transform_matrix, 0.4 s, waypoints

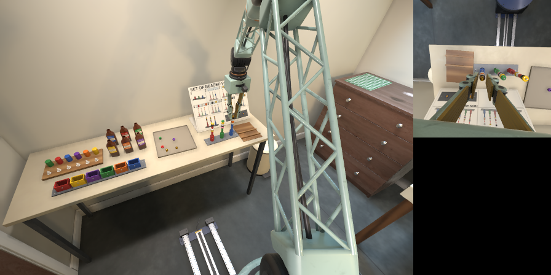R 842 -323 168, 0 0 -100, 9 100 0, 26. Camera 57 178 803, 69 -28 -67, -38 -92 0
matrix: -0.996 0.095 0.001 0.842 0.095 0.995 -0.004 -0.323 -0.001 -0.004 -1.000 0.168; gripper: 0.026

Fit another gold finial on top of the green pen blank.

matrix: -0.996 0.086 0.001 0.842 0.086 0.996 -0.004 -0.317 -0.001 -0.003 -1.000 0.192
